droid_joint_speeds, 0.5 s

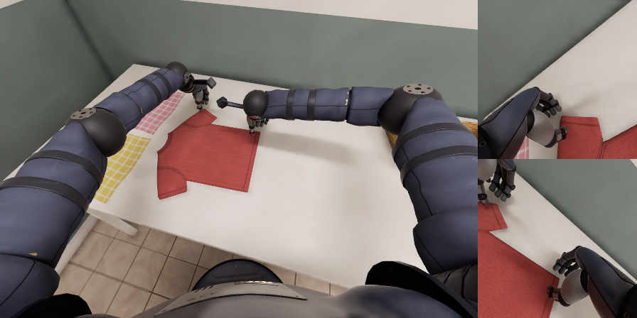R joints 83 25 -102 88 -135 73 -86, 624 -105 37, 0 0 -100, 95 -31 0, 32, tips 15 23 124, 21 70 125, 4 71 125, -13 71 122, -28 73 109. L joints 78 6 -88 30 78 -43 9, 773 87 37, -1 0 -100, -95 31 1, 31, tips 15 -24 124, 21 -70 125, 4 -70 125, -13 -70 122, -28 -73 109. Torso joints 659. Base. Head -5 55. Camera 122 -6 559, 57 -5 -82, -9 -100 0

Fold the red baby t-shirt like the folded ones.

[-0.04, -0.02, -0.02, -0.05, -0.03, -0.04, 0.01, 0.66, 0.000, 0.000, 0.000, 0.000, 0.000, 0.000, 0.000, 0.000, 0.000, 0.000, 0.000, 0.000, 0.000, 0.000, 0.000, -0.04, -0.04, 0.02, -0.10, 0.01, 0.04, -0.07, 0.67, 0.000, 0.000, 0.000, 0.000, 0.000, 0.000, 0.000, 0.000, 0.000, 0.000, 0.000, 0.000, 0.000, 0.000, 0.000, 0.000, 0.000, 0.000, 0.000, 0.00, 0.00]
